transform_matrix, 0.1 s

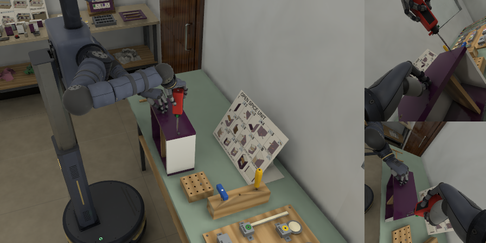R 316 -403 1294, 6 -1 -100, 72 70 4, 19, tips 0 29 121, 20 47 118, 4 79 127, -11 84 122, -30 67 109. L 345 -237 1120, 35 -36 -86, -59 63 -50, 0, tips 14 -48 121, 24 -48 125, 7 -55 127, -10 -41 63, -21 -40 57. Base. Camera -183 -1413 2086, 37 69 -63, 88 -47 1
right matrix: -0.695 0.716 0.057 0.316 0.717 0.697 -0.006 -0.403 -0.044 0.036 -0.998 1.294; gripper: 0.019; thumb: 0.000 0.029 0.121; index: 0.020 0.047 0.118; middle: 0.004 0.079 0.127; ring: -0.011 0.084 0.122; little: -0.030 0.067 0.109
left matrix: -0.730 -0.586 0.352 0.345 -0.683 0.634 -0.362 -0.237 -0.011 -0.504 -0.863 1.120; gripper: 0.000; thumb: 0.014 -0.048 0.121; index: 0.024 -0.048 0.125; middle: 0.007 -0.055 0.127; ring: -0.010 -0.041 0.063; little: -0.021 -0.040 0.057
base: 0.000 0.000 0.000

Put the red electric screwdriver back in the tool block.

right matrix: -0.689 0.722 0.056 0.317 0.723 0.690 -0.007 -0.404 -0.044 0.036 -0.998 1.316; gripper: 0.005; thumb: 0.009 0.059 0.110; index: 0.021 0.049 0.120; middle: 0.005 0.056 0.121; ring: -0.011 0.080 0.121; little: -0.027 0.067 0.109
left matrix: -0.726 -0.598 0.340 0.347 -0.687 0.641 -0.341 -0.235 -0.014 -0.481 -0.876 1.106; thumb: 0.016 -0.047 0.122; index: 0.022 -0.044 0.123; middle: 0.006 -0.046 0.123
